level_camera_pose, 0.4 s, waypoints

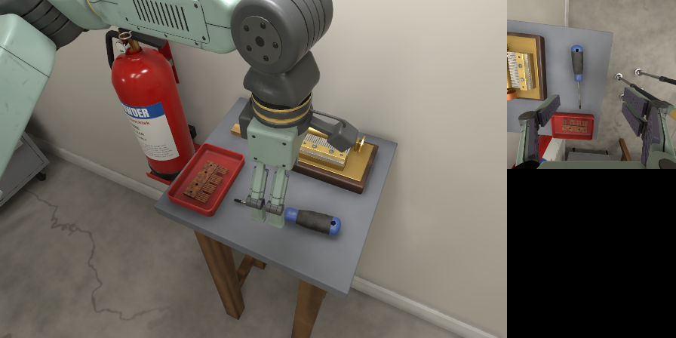R 19 395 282, 1 100 0, -36 0 -93, 100. Base. Camera 547, -4 78 62, 100 5 0
R505599321501600500464500407100 B500500500

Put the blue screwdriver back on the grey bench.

R504598320499600500464500407120
